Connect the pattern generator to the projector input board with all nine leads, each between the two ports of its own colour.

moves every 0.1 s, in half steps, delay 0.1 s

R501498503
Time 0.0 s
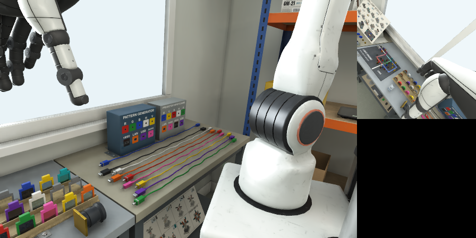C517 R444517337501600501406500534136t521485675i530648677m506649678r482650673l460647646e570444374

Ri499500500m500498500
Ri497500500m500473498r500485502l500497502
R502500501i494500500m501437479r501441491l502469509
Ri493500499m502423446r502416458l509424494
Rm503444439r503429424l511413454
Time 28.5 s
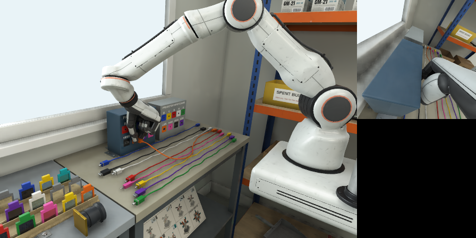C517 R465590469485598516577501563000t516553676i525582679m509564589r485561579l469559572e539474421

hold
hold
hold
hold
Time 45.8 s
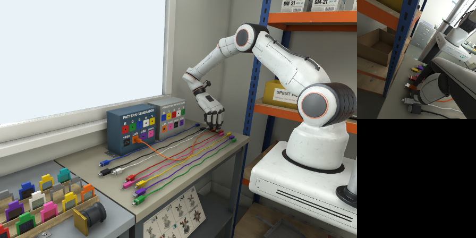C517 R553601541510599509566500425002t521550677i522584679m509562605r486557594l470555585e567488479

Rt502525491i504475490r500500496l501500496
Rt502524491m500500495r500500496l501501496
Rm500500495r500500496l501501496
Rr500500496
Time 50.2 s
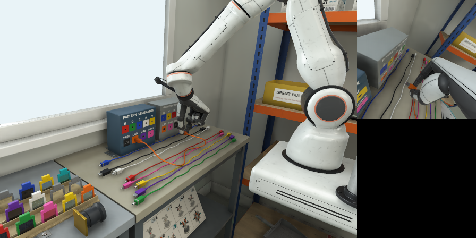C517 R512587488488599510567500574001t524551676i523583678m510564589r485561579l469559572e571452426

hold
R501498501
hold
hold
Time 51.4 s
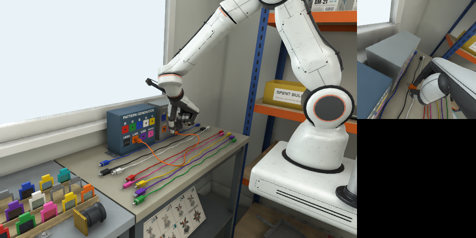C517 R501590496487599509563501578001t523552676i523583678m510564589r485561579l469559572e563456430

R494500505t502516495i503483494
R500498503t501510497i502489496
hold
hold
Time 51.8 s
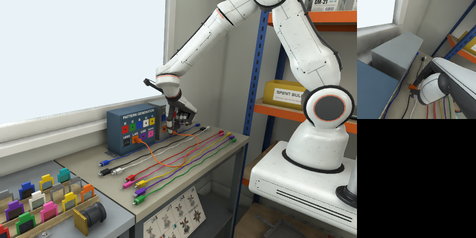C517 R500590497487599509563501578001t523551676i523583678m510564589r485561579l469559572e561458431

R493498507
R484496515
R484498515
R488498511
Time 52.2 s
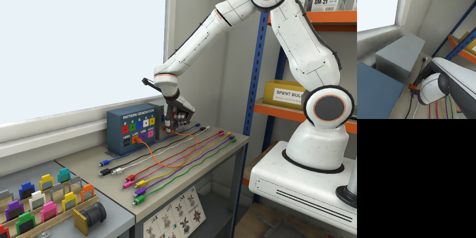C517 R497590500487599509563501578001t523551676i523583678m510564589r485561579l469559572e560459432

R491498508
R493496507
hold
R501498501
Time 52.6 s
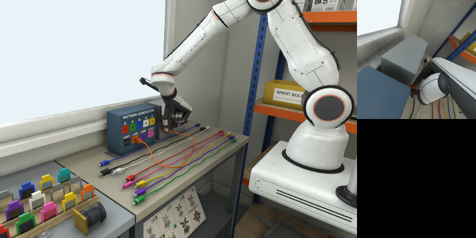C517 R495590501487599509563501578001t522551676i523583678m510564589r485561579l469559572e559460433

hold
hold
R499498501501502501500t501514496i502485496
Rt502516495i503482495
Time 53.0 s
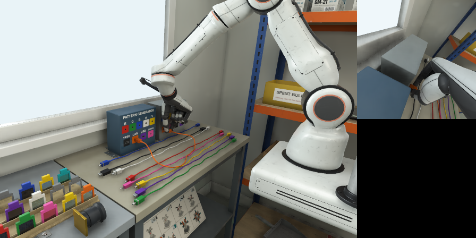C517 R495590501487599510563501578001t522551676i523583678m510564589r485561579l469559572e559460433

R498498504501502501500t502518494i503480493
R497498506501504501500t503520493i504477492
R494498505501504504500t504523492i504475490
R494500505
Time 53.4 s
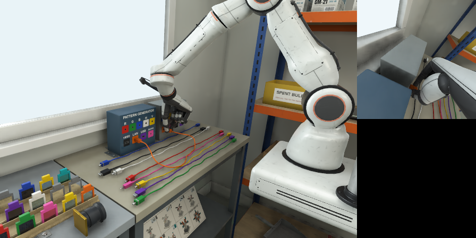C517 R495590502486598511565501576000t520552676i522583678m510564588r485561579l469559572e558461434

R494498505
Rt506523492
hold
hold
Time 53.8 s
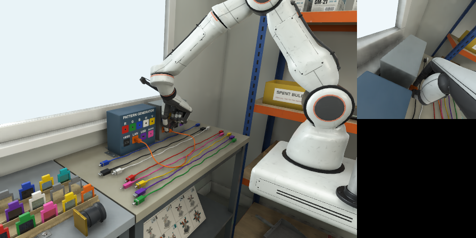C517 R495590502486598511566501575000t520552676i522583678m510564588r485561579l469559572e558461434

R494498503503504503500
R493498504504508504500
R493500504504508504500
R493500504503508506500
R494498505503506506500
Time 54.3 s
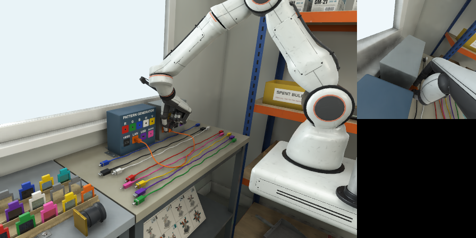C517 R494590503484598514570501572000t519552676i522583678m510564588r485561579l469559572e557461434

R493498507504504504500t508523492i504476491
R491498505504504504500
hold
hold
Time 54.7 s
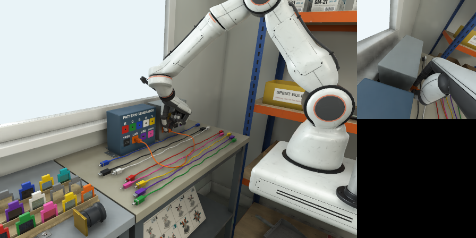C517 R494590503483597517573501569000t518552676i522583678m510564588r485561579l469559572e556462434

hold
R491498505501502504500
R490498507503504506500t510523492
R488498508505506506500
R487498509505504506500
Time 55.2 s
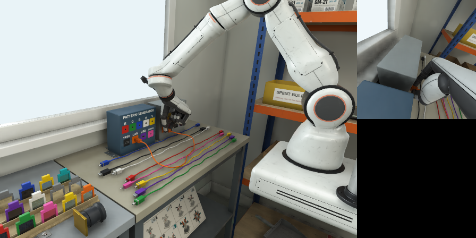C517 R494590503482597517574502567000t518552676i522583678m510564588r485561579l469559572e556462434

hold
Rt505523492
hold
hold
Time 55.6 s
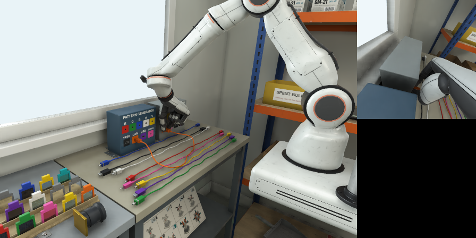C517 R492590504480596520575502566000t521552676i522583678m510564588r485561579l469559572e556462434

R503498500
hold
hold
Rt502523491i504475490
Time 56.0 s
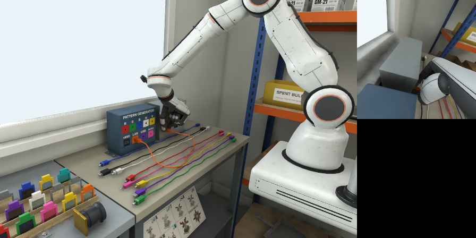C517 R492590504480596520575502566000t520552676i522583678m510564588r485561579l469559572e556462434

Rt502520493i504479492
R500500500t501508497i502491497
Rt500499500i500501500
R499500501
Rt500498500i499501500
Rt500498500i499501500
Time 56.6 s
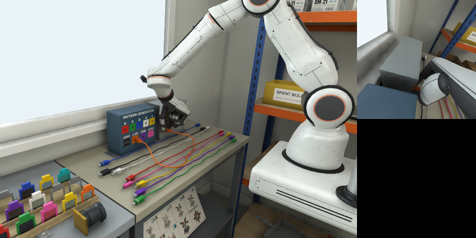C517 R492590504480596520575502566003t519550676i522585679m510564589r485561579l469559572e556462434

Rt501497500i500502500
Rr501500500l499500500
hold
R504498499
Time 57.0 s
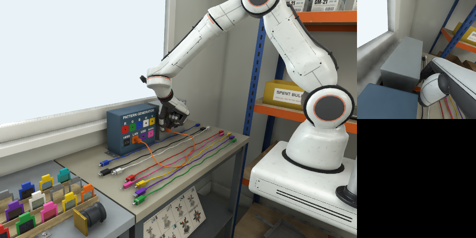C517 R491590504480596520575502566007t520547676i522587679m510564589r486561579l468559572e555462434

hold
Rm500499502r499499502l501500502
Rm500500503r500496505l502498505
Rm500498510r499497509l502497507
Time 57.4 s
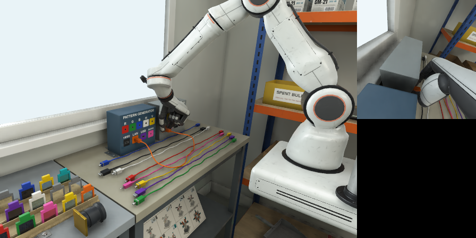C517 R492590504480596520575502566007t520547676i522587679m510564590r486560580l468559573e556462434

Rt501499501m500499506r500499505l501499504
Rm499499510r500499503l501497505
R506498497497500497500i500499499m499500508r500500503l501498504
R510498493493498493500
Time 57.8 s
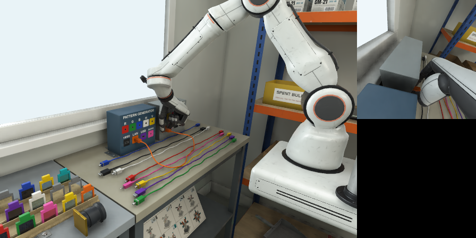C517 R492590504480596520575502566007t521546677i522587679m509562600r486557587l469556580e556462434

R516498491489494488500r500500503l501500502
R520498487488492487500m500500502r500500503l500501502
R522502485489492488500r500500503
R519508488493496493500r500500503
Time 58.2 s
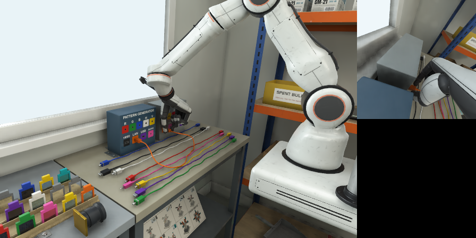C517 R495590501488599512572501569007t521546677i523587678m509562605r486557592l470555584e556462434

R512506492
hold
hold
R503498500
Rt500503500
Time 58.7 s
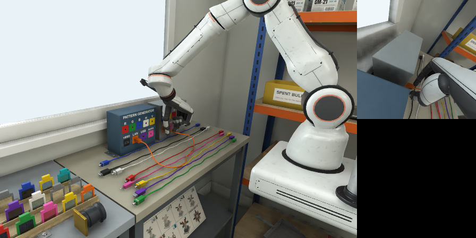C517 R497591500490599509572501570007t521546677i522587678m509562605r486557594l469556584e557462434

Rt500506500i500497501
Rt500506500
Rt500506499i500495500
Rt500506500i500493500
Ri500494500
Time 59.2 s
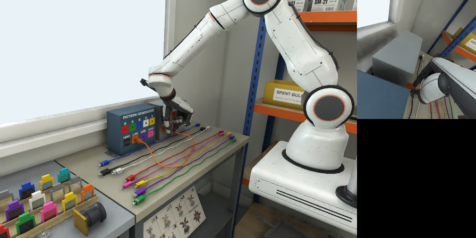C517 R498591500490599509572501570000t521552677i523583679m509562606r486557594l469556584e557462434

Rt500499500
Rt501510497i502489497m500500499r500500499l501500499
Rt503520494i504480493m500500495r500500496l501501496
Rt504528490i505473489
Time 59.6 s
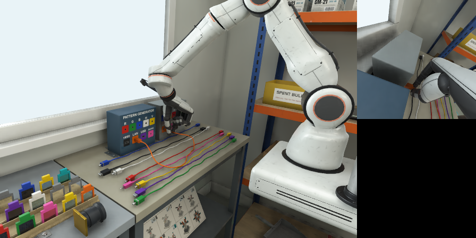C517 R498591500490599509572501570000t520554677i523579679m509562605r486557594l470556584e557462434

Rm500500495r500500496l501501496
Rt503526490m500500496r500500496l501501497
Ri502473488m500500496r500500496l500501497
Rm500500496r500501496l500500497
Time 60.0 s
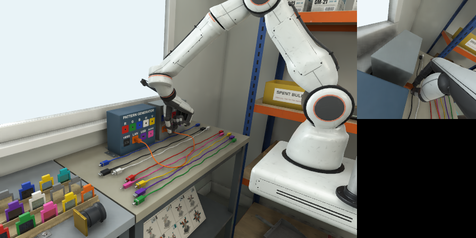C517 R498592499490599509572501570000t521557677i526578679m509562599r486557588l470557579e557462434

Rm500500496r500501496l500501497
Rm500500496r500501496l500501497
R494496503500500500500m500500496r499501496l500501497
R491496503500504500500m500501496l500501497
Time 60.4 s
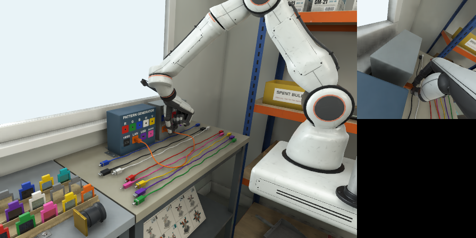C517 R498592499490599509572501569000t522558677i528579679m509562594r486558583l470558575e557462434

R489496502500506500500r499502498l500501498
R487494504500506503500
R486494508500506503500m500501499r500502499
R486494508501506501500
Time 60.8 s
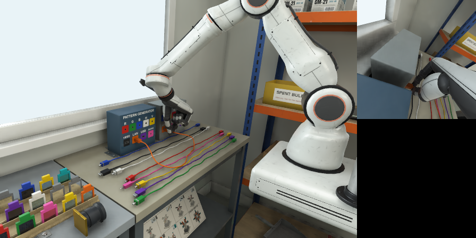C517 R498592499491599509576501565000t521559676i527579679m509563590r486560580l469560573e555463435

R484496509501506501500
R483494511501504501500
R483494511500502503500
hold
